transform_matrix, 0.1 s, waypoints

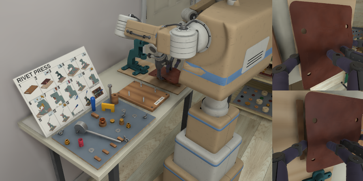R 368 -128 81, -7 41 -91, -15 90 42, 37, tips 0 -28 147, 0 25 147. L 352 -39 82, 7 -42 -91, 15 -89 43, 37, tips 0 27 146, 0 -27 147. Base. Camera -478 982 853, 60 -57 -56, -69 -72 0
right matrix: -0.986 -0.149 -0.071 0.368 -0.165 0.896 0.412 -0.128 0.002 0.418 -0.908 0.081; gripper: 0.037; thumb: 0.000 -0.028 0.147; index: 0.000 0.025 0.147
left matrix: 0.986 0.149 0.072 0.352 0.165 -0.893 -0.419 -0.039 0.002 0.425 -0.905 0.082; gripper: 0.037; thumb: 0.000 0.027 0.146; index: 0.000 -0.027 0.147
base: 0.000 0.000 0.000

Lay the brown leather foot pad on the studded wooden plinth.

right matrix: -0.986 -0.150 -0.072 0.372 -0.166 0.895 0.413 -0.075 0.002 0.420 -0.908 0.092; gripper: 0.036; thumb: 0.000 -0.026 0.146; index: 0.000 0.026 0.147
left matrix: 0.986 0.149 0.069 0.357 0.164 -0.893 -0.418 0.015 -0.001 0.424 -0.906 0.094; gripper: 0.035; index: 0.000 -0.026 0.147
